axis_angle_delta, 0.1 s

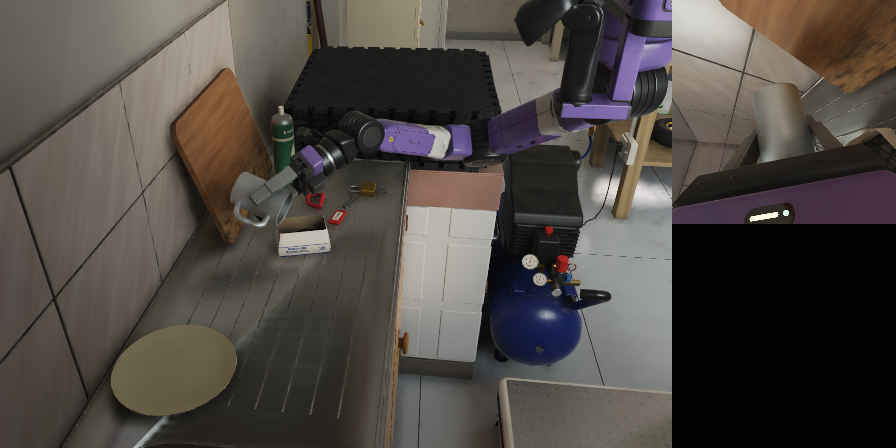R 957 103 946, 69 63 -35, 14 -59 -80, 70. Camera 651 1093 1550, 13 -83 -54, -99 -14 -2

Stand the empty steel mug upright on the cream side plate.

position: 0.7 3.0 0.6; rotation: 0.57 0.77 -0.30 13.2; gripper: 6.0
